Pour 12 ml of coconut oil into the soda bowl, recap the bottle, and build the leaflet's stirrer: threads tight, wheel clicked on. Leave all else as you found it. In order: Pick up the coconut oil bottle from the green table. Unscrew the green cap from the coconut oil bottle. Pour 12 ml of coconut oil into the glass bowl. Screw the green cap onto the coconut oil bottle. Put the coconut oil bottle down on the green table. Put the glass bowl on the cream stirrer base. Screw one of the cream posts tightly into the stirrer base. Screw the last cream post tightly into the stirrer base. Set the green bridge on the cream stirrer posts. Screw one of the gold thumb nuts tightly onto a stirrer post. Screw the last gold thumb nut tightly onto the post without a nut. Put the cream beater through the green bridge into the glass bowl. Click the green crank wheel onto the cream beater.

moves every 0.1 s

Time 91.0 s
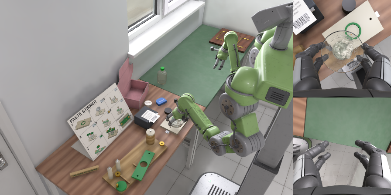C542 R626752620493594533528470591066t519459647i518541647m482541647r482459646e643739538 L548796524489594532594500533093t518558647i518448647m482453647r482549647e591741435

hold
hold
hold
hold
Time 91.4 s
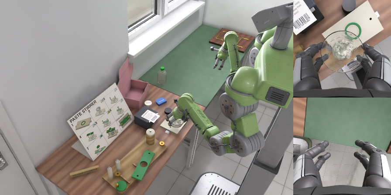C542 R626752620493594533528470591066t519459647i518541647m482541647r482459646e643739538 L548796524489594532594500533093t518558647i518448647m482453647r482549647e591741435

L501500502
L502501506
L503502512
L503504518
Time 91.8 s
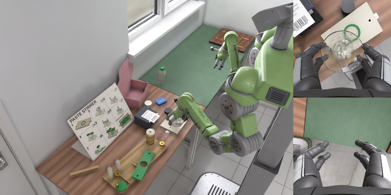C542 R626752620493594533528470591066t519459647i518541647m482541647r482459646e643739538 L549796526489594532594500533093t518558647i518448647m482453647r482549647e590741437

L504505522
L505505524
L505505524
L505506523501500499500
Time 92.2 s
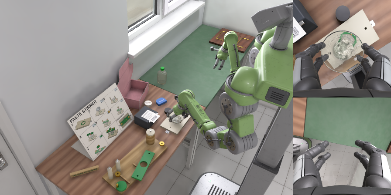C542 R626752620493594533528470591066t519459647i518541647m482541647r482459646e643739538 L550799535489594532594500533093t518558647i518448647m482453647r482549647e587742445

L505507519
L504506515
L502507509
L501507504500500500500
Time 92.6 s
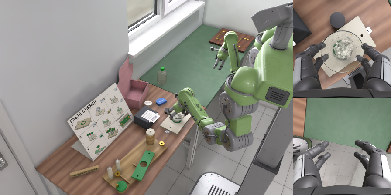C542 R626752620493594533528470591066t519459647i518541647m482541647r482459646e643739538 L552802544490594532594499533093t518558647i518448647m482453647r482549647e585742451

L500505499
L500502499
hold
hold
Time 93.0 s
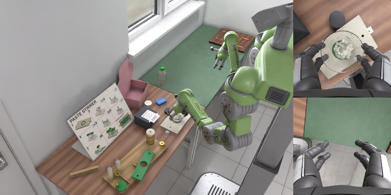C542 R626752620493594533528470591066t519459647i518541647m482541647r482459646e643739538 L552804544490594532594499534093t518558647i518448647m482453647r482549647e585742452

hold
Lt500494501i500510501m500508500r500491500
Lt500500501i500500501m500500501r500500501
Lt500501500i500499500m500499500r500501500
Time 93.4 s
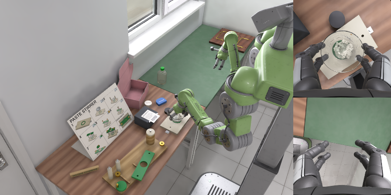C542 R626752620493594533528470591066t519459647i518541647m482541647r482459646e643739538 L552804544490594532594499534095t518559647i518447647m482453647r482549647e585742452

Lt500501500i500499500m500499500r500501500
Lt500502500i500499500m500498500r500502500
Lt500502500i500498500m500497500r500503500
Lt500506499i500491499m500488499r500511499
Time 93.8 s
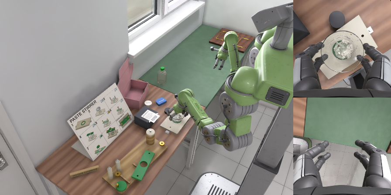C542 R626752620493594533528470591066t519459647i518541647m482541647r482459646e643739538 L552804544490594532594499534100t518561647i518445647m482450648r482552647e585742452

Lt500509499i500486499m500483499r500515499
Lm500483499r500515499
Lt500504500
hold
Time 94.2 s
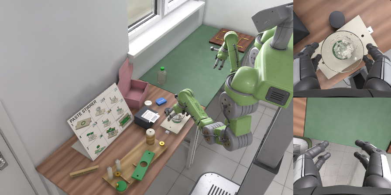C542 R626752620493594533528470591066t519459647i518541647m482541647r482459646e643739538 L552804544490594532594499534122t518570646i518432646m482432647r482568647e585742452

Li500499500
Lt500499500
hold
hold
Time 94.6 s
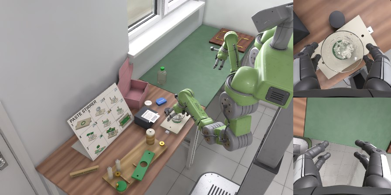C542 R626752620493594533528470591066t519459647i518541647m482541647r482459646e643739538 L552804544490594532594499534122t518569647i518431646m482431647r482569646e585742452

hold
L500497499
L500493499
L500486498
